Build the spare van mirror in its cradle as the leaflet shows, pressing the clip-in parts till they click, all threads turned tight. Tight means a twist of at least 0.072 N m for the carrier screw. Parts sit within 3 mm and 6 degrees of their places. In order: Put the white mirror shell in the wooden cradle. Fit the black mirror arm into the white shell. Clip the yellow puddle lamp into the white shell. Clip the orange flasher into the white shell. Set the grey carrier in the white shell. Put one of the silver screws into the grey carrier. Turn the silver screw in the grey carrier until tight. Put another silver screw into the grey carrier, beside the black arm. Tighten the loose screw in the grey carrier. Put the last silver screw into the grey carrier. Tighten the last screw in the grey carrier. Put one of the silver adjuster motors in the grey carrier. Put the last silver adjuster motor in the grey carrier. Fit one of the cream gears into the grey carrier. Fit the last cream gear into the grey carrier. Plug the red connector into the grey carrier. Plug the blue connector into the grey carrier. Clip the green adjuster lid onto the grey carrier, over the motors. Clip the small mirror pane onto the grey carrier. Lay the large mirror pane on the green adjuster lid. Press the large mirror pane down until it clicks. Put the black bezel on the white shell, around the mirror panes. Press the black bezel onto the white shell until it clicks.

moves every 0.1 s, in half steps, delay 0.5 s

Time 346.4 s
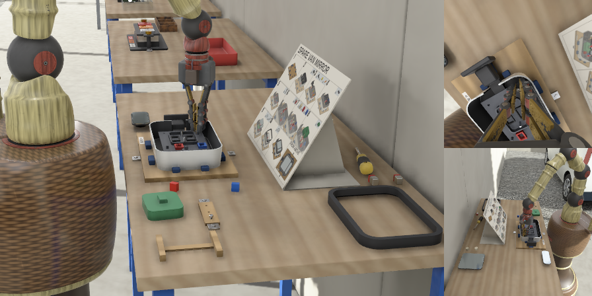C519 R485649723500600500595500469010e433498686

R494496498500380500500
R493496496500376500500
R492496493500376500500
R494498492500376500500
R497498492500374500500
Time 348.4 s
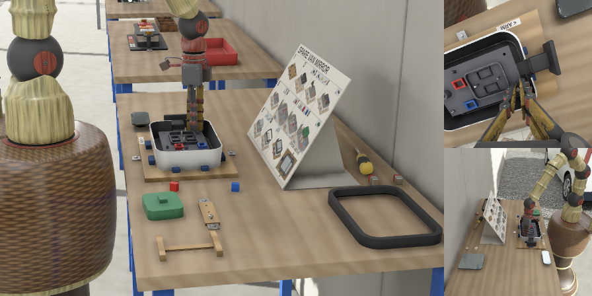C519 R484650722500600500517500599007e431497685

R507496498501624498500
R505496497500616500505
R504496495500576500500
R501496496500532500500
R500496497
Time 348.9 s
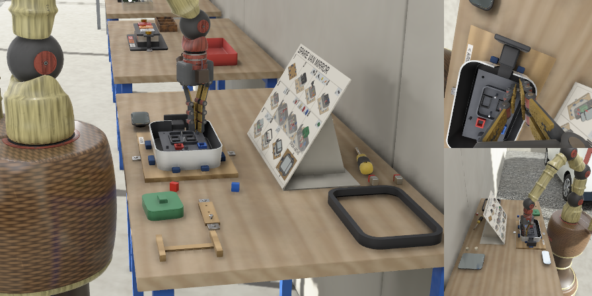C519 R484650723500600500594500535007e432498685

hold
hold
R498498499500492500500
R497498497500450500500
R494496498500406500500
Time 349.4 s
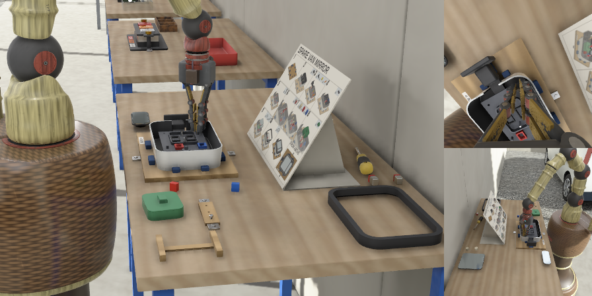C519 R486650723500600500595500469008e433498686

R493496496500380500500
R493496496500376500500
R494496495500376500500
R494496495500376500500
R495498493500374500500
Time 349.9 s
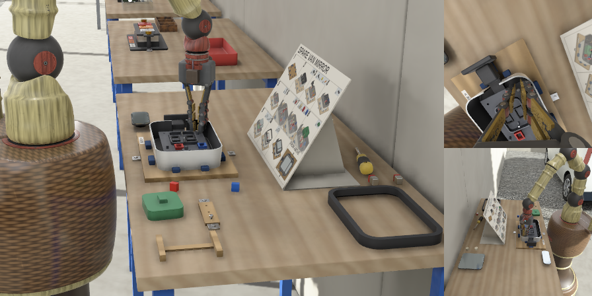C519 R485649723500600499600500491013e432498686

R497498492500382500494
R498498493500424500500
R500498494500470500500
hold
hold
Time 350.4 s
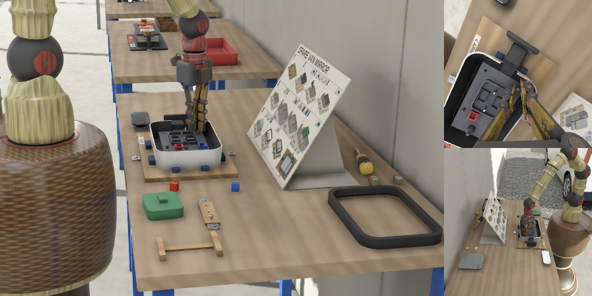C519 R484649723501600500545500589013e431497685

hold
R500496497500500500497
hold
R498496499502508501500
R500496500502548501500
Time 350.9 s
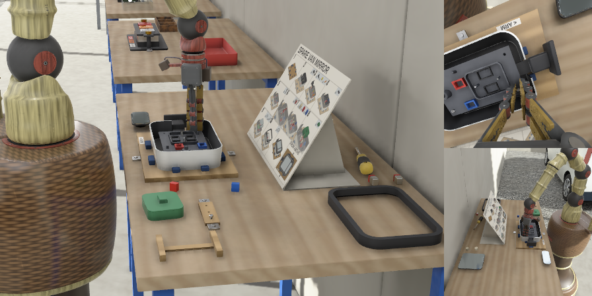C519 R483649722501600500513500599008e431497685

R502498501500594500500
R503498503500618500500
R503498503500624500500
R504498501501626498500
R506498500501626498500
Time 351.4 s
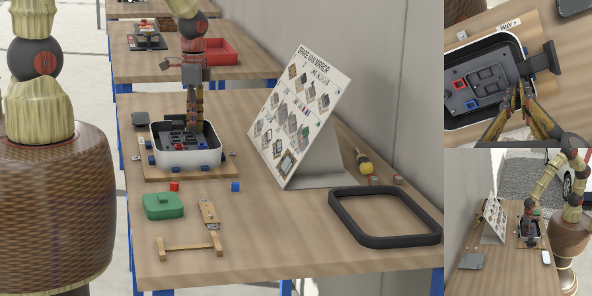C519 R483649722500600500517500598007e431497685

R504498498501624498500
R505498497500616500505
R503498497500576500500
R500498497500532500500
hold
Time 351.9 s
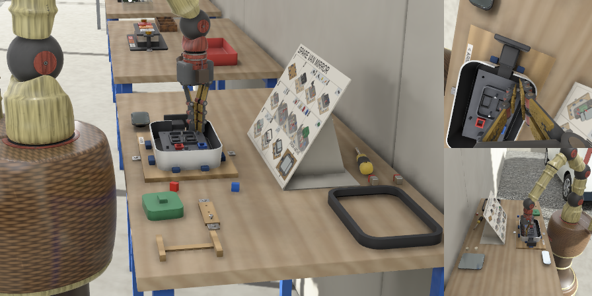C519 R485649723500600500594500535007e432498685

hold
R500498497
R500498497501492498500
R497496497500450500500
R494496498500406500500
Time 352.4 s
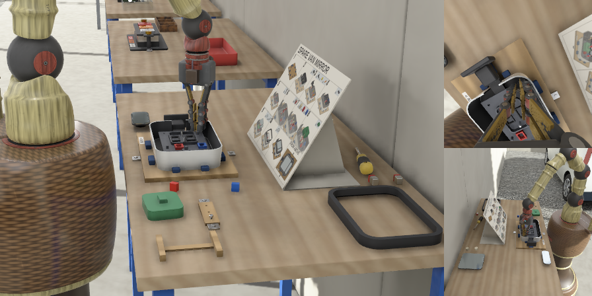C519 R485650723500600499595500469011e433498686

R494496498500380500500
R493496496500376500500
R494496495500376500500
R495496493500376500500
R497498492500374500500
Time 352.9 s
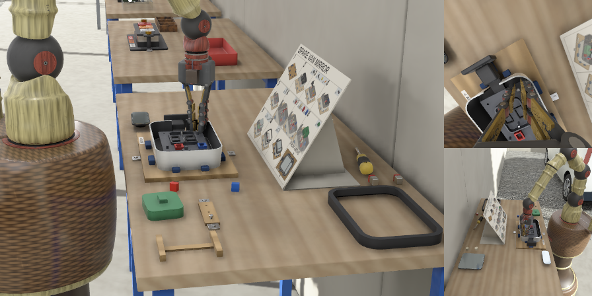C519 R485649723500600499600500491013e432498686

R497498492499382502494
R498498493499424502500
R498498496500470500500
hold
hold
